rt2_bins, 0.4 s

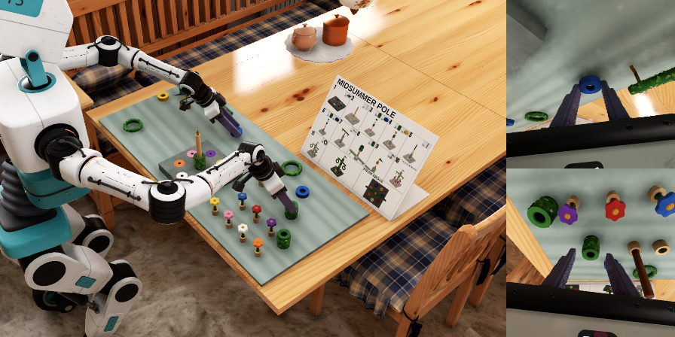R 601 -449 86, 45 -7 -89, 15 99 0, 60. L 678 -28 44, 52 -23 -82, 40 91 0, 42. Base. Camera -152 -1432 1351, 40 62 -68, 84 -54 0

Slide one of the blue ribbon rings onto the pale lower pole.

0 128 128 128 128 128 128 135 95 113 190 127 129 104 183 128 128 128
